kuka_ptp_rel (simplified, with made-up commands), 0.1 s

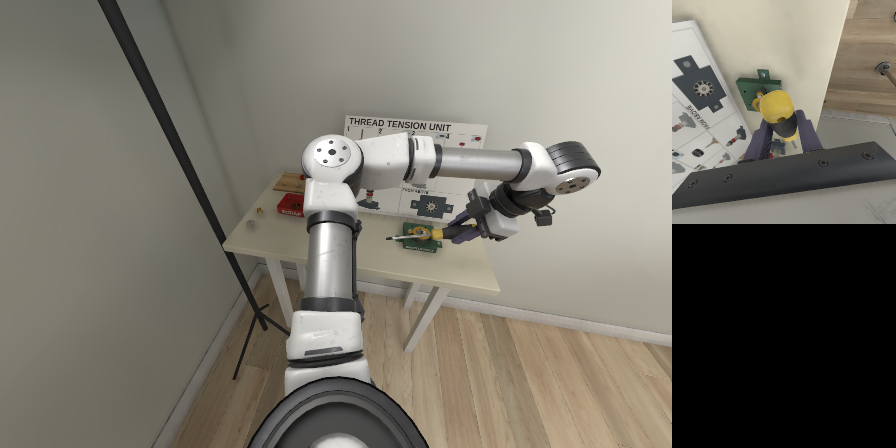R joints -8 112 87 102 84 109 -3, 647 -277 118, 29 32 -90, -96 2 -30, 33. Torso joints 538. Base. Head 1 42. Camera 254 2 496, 74 1 -67, 2 -100 0

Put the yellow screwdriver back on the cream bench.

PTP_REL {A1 1.50, A2 -0.24, A3 2.05, A4 -0.97, A5 -1.37, A6 0.32, A7 2.28}
GRIP(0.3)
